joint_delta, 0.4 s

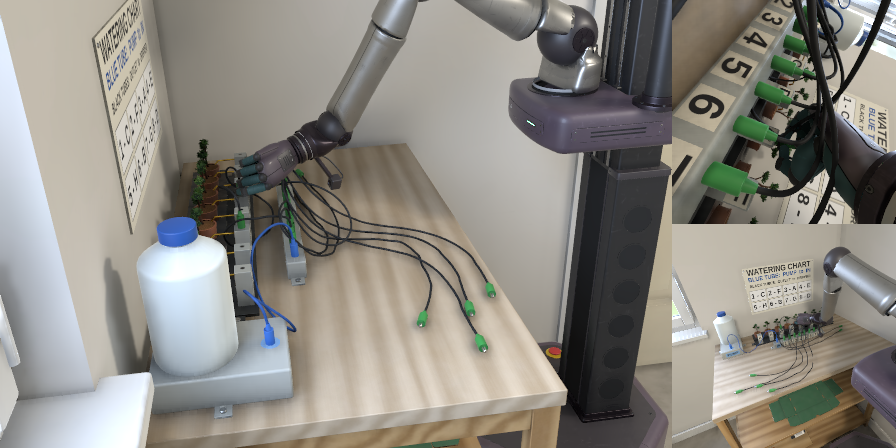R joints -11 65 -18 90 -28 -57 -49, 744 42 944, 90 -25 -35, 27 96 1, 1, tips 16 35 106, 18 58 107, 7 44 65, -10 42 58, -22 41 52. Torso joints 771. Base. Camera 680 1355 1493, -9 -89 -44, -99 12 -5

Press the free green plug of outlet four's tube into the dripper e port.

R491491501514512499491514t501491501i499510501m500499508r500499506l501499505 B500500501
